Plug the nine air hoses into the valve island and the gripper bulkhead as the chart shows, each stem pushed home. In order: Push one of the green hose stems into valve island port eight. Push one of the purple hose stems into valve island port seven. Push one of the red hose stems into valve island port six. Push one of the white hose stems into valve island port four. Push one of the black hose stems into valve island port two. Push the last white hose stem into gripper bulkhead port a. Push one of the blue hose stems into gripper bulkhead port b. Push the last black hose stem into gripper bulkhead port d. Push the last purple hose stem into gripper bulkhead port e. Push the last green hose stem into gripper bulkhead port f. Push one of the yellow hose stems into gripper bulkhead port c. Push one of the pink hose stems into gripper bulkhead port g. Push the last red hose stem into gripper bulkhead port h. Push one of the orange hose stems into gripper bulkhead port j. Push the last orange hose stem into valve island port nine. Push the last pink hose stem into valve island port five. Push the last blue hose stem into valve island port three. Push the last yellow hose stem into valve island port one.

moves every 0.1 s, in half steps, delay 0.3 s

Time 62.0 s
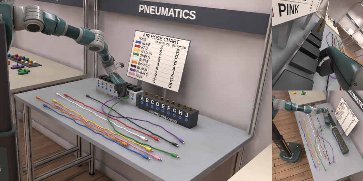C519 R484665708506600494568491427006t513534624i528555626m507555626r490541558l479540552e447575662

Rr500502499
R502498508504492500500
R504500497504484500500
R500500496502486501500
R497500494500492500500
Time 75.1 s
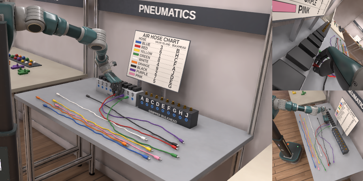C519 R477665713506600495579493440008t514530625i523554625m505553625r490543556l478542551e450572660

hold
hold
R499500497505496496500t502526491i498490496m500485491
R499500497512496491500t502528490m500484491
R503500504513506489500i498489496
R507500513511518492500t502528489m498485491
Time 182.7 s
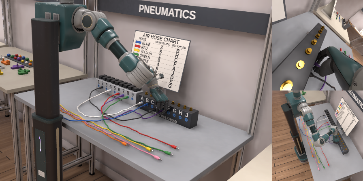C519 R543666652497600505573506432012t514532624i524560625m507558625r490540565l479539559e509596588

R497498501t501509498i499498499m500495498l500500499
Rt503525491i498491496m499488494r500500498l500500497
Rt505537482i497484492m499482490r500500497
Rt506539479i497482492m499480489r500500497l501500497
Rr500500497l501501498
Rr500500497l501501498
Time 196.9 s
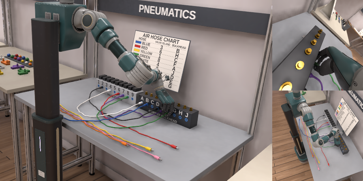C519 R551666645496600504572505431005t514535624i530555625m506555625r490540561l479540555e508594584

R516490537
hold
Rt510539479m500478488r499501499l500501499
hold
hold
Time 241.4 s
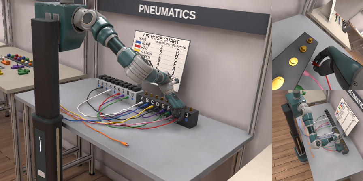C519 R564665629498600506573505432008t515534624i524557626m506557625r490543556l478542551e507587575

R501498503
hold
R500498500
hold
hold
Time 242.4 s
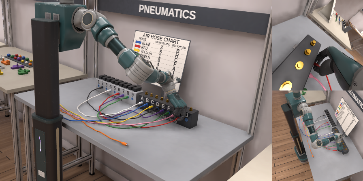C519 R566665632498600505573505432008t514534624i524557626m506557625r490543556l478542551e508589578

hold
R505498512505504496500t505524490i498488495m499490495
R510498519507506492500t505526490i498487495m499489495
R508496518506504494500
Ri497487495
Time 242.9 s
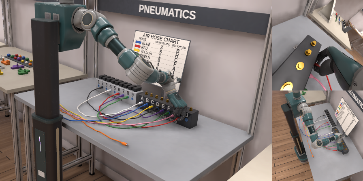C519 R566665632498600505573505432008t514534624i524556625m506557625r490543556l478542551e508589578

hold
hold
R500498504499496502500t504513496i498493498m500494498
R497500498495492504500t501500500i501500500m500499500
R492502493495494504500t500499500i500501500m500501500
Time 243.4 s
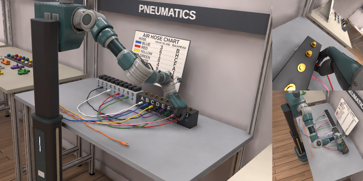C519 R567665633500600508570505429007t512534624i524556626m505557625r490543556l478542551e508590579

R488506493497498505500t499499500i500501500m500502500
R490504494498498503500t499499500i500502500m500503500
R493502496t499498500i500502500m500503500
Rt499497499i500503499
Ri500502499
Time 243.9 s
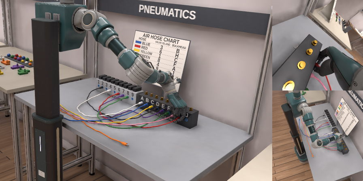C519 R566666632496600505573506432012t513532625i525559626m505559625r490543556l478542551e508589578

Rt501500500i500502500m500501500r500499502l500499501
Rr500498506l501498505
Rt502501500i499501500m501501500r500499504l500499503
Rr500497504l501498505
Rt501505500i499494500m501495500r500499506l500499505
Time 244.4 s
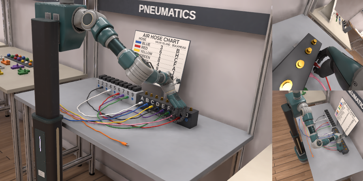C519 R565666631496600504573506432018t513530624i525562626m506562625r490542557l478541552e508589578

Ri500495500m500495500
Rt501499500i500494500m500495500l500500502
Ri500494500m500495500
Ri500499500m500495500
Ri500500499m500494500
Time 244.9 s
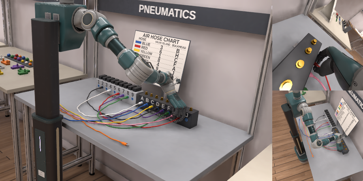C519 R565666631496600504573506432011t514532625i524559626m506558625r490540566l478539559e508589578

Rt501510498i499494498m499497498r500500499
Rt503524492i497486495m499492494r500500497l501500498
Rt504530488i496483493m499489492
Rr500500497l501500497
R499498502t504528489r500500497
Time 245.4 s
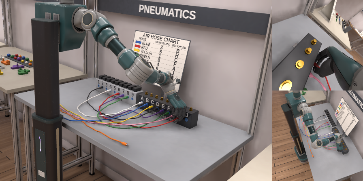C519 R565666631496600504573506432009t515531624i524556626m506553625r490540566l478539559e508589578

R500496504500502500500t504529488i497483493m498488494r500500497l501500498
R504496509500504500500t505532486i497481492m497487493r500500497l500500498
R508494518501506498500t505535484i497479491m497485492r500500497l500500498e510506519
R514492528501508498500t506539480i497477489m496483490l500500498
R519490536501508498500t506540480i493477489r500501497l500501498
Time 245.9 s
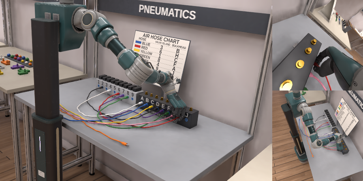C519 R565666631496600504573506431006t514532624i521555626m508552624r490540561l479539556e508589578

R518490538502506497500m498481489l500501498
hold
Ri493476489r499501499l500501499
hold
R512490527
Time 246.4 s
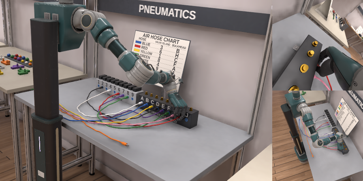C519 R566666633496600503567505426005t511534623i525555626m506554626r491541557l479540552e509592583

R508492518505494498500t509539480i493475488m498478487r500502499l500501499
R501496503505486498500
R495498493504484497500
R491498491
R488498493
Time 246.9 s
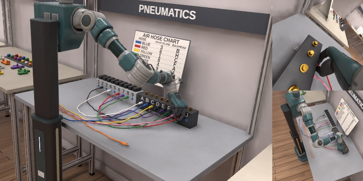C519 R567666633496600503569505428005t511534623i524555627m506554626r490543556l478542551e509592583

hold
hold
R494498499t507539481i494477490m499480488
R496498500t505528488i496484493m499489493r500499502l500499501
Rt502505498i499503498m501507499r500497506l501498505
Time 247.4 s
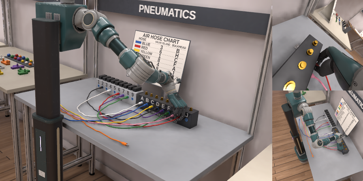C519 R566666633497600504573505432005t513534624i525555627m506553625r490543556l478542551e509589579

R492496493t501487501i501518500m501517500r500498509l500499506
R488484489t501483501i499519500m502516500r500499507l501498507
R485468485t500483501i499515499m501515501r500500504
R476458477500504500500t500494500i499504498m500507500r500500502
R464450466500510500500i499500499e493456459
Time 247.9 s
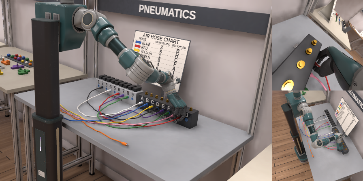C519 R565665631497600504573505432021t515529624i525566627m506564625r490541563l478540556e508589578

R449450451500516500500t500502500
R436456439500524500500
R426472431498534499500
R420488430497544501500e436518459
R415500430497550501500e433522465
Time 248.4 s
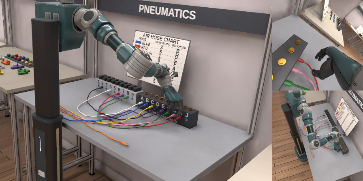C519 R556653622498600505567505426040t515519625i524574625m506574625r490541566l479539559e506580568

R413508431498550499500e424522467
R412512432498550499500e418522470
R412514432497550501500e416520474
R412514432497550501500e414516477
R412512432497550501500e410512482
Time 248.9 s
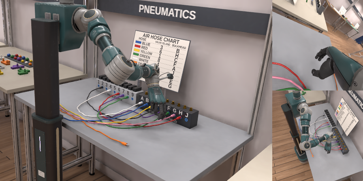C519 R535651603500600504530504405039t515520625i523574625m506574625r490541566l479539559e488583557

R413510433497550501500e406506484
R415512434497550501500e404506492
R420514437497552501500e394526510
R428520444497550501500e402532519
R446534461497536501500e432528524
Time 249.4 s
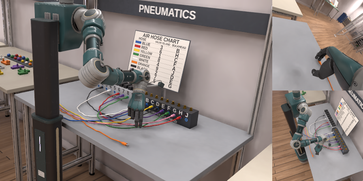C519 R511655583502600502483503401039t515520625i523574625m506574625r490541566l479539559e462586550

R469546478497520501500e456534530
R488548493499512502500e479536529
R496542500499510502500e496528519
R499524502
hold
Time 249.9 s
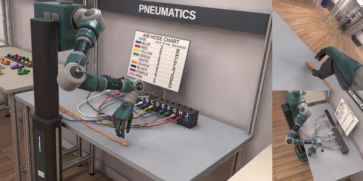C519 R497664572501600501452501413039t515520625i523574625m506574625r490541566l479539559e440594555

hold
hold
hold
R503500504
hold
R500498504
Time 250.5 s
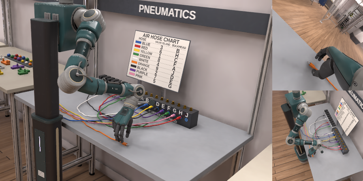C519 R497668571501600500449501414039t515520625i523574625m506574625r490541566l479539559e439597558

R500498504
hold
hold
R501510503500502500500t500505500i500495500m500495500
R503520504498506499500
R501524503t500505500i500495500m500495500
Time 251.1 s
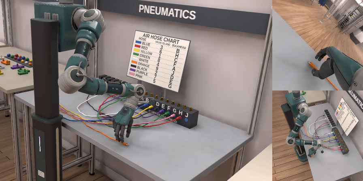C519 R497668572501600500449501414039t515520625i523574625m506574625r490541566l479539559e440597558

R499524502t500505500i500495500m500495500
R499520502t500505500i500495500m500495500
R499514502t500505500i500495500m500495500
R499508502t500505500i500495500m500495500
Rt500504500i500495500m500495500
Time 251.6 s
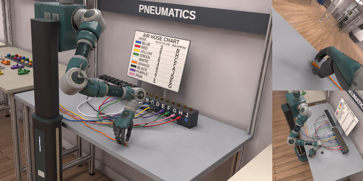C519 R497673572501600500446500416027t515526625i523568625m506568625r490541566l479539559e440600560

Rt500505500i500495500m500495500
Rt500506500i500494500m500495500
R497504501t500507500i500494500m500495500
Rt500503499i500499500m500495500
Rt501508498i499497499m500498499
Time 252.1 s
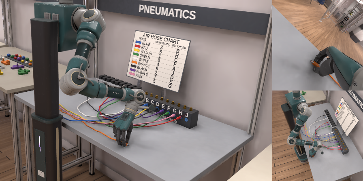C519 R498675572501600500447501415014t515531625i524560626m506560625r490541566l479539559e440601560

Rt501514495i499494497m500496497r500500498l500501498
Rt502521493i499492497m500494496r500500497l501500497
Rm499493496l501500497
R497502501i498492497r500500497l501500497
R497494501r500500497
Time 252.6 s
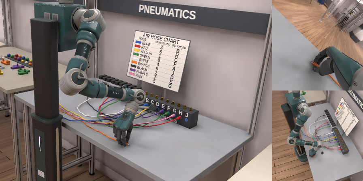C519 R498674572502600500447501415011t515531625i524557626m506557626r490541566l479539559e440601560

R497484501l500500498
R504468505500498500500r500500497l500500498
R514454512500494500500e517486486
R528446520500486500500i499491497r500501497l500501498e532484484
R541444525500480500500e541486484
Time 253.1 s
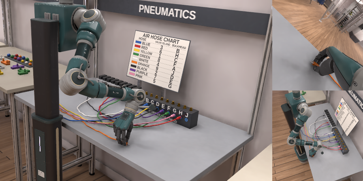C519 R498673572501600500446500416009t515533625i523557626m506557625r490540561l479539555e440600560

R550454530502472501500e551486487
R555468533502464501500r499501498l500501499
R558484535502456501500
R562496537500452500500
R564502538500450500500e567482491
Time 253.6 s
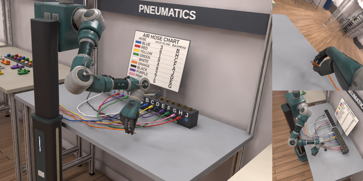C519 R506660577501600501460501408009t515533625i524557626m506557625r490541557l479540552e448597556

R564502541503450499500e566478493
R564502541503450499500e561476497
R564502538502452501500e557476500
R564502538502452501500e556478502
R565502539503450499500e554476502
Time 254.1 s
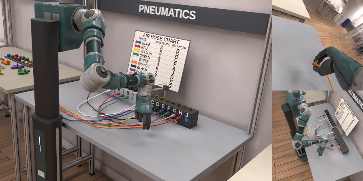C519 R523658587500600502504502400009t515533625i524557626m506557625r490542556l478541551e465592554

R564502538502450501500e551474503
R564502538502450501500e549474507
R563502540502450501500e548476508
R562504544503454499500e548480513
R560508549503470499500e552496526
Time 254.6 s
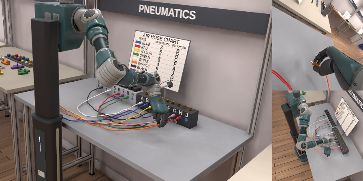C519 R541659597498600503548504413009t515533625i524557626m506557625r490542556l478541551e480585555

R558510555503488499500e555510540
R558512560501496498500e557518550
R556512559e552522554
R547510551501498498500e542520548
R535508540e529516539
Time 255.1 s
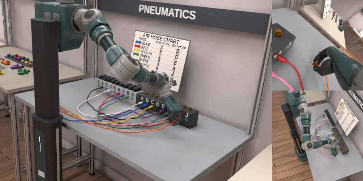C519 R558662609496600504574506433009t515533625i524557626m506557625r490542556l478541551e495583561

R518502521
R503500506
Ri497490496m500492496r500501500l500501500
hold
R497498501
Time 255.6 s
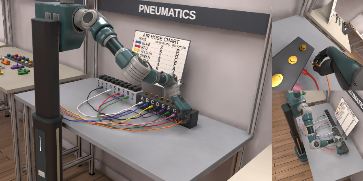C519 R570664621497600504575505434009t515534625i524557626m506557625r490542556l478541551e504587572

hold
R496498500
hold
R496500500
hold
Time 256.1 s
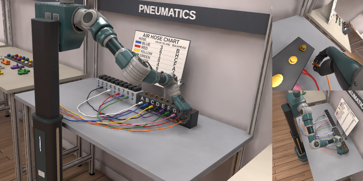C519 R570664621497600504575505434009t515533625i523557625m506557625r490543556l478542551e504587572

hold
hold
hold
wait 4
R505498507505498496500
R511500513508494493500
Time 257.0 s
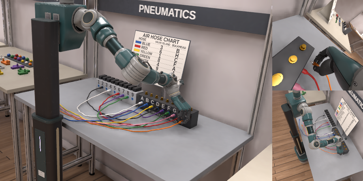C519 R570664621497600504575505434009t515533625i523557625m506557625r490543556l478542551e504588572

R511500513
R509498512
R508498511
R505500507
R503498504
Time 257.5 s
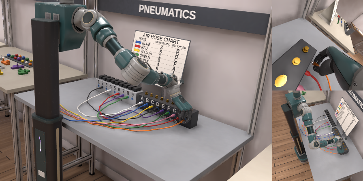C519 R572665624500600508577506436009t515533625i523557625m506557625r490543556l478542551e504588572

R499498502501500498500
hold
hold
hold
hold
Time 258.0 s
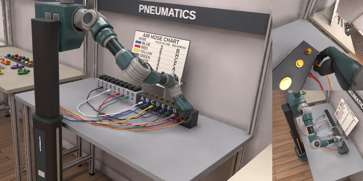C519 R573665625500600508577505436009t514533625i523557625m506557625r490543556l478542551e505589574

R507498513504512497500t503525491i498487495m500490495
R512496523505522496500t503527490m499489495
R511496522505516496500t505527489
Rm499488494
hold
hold
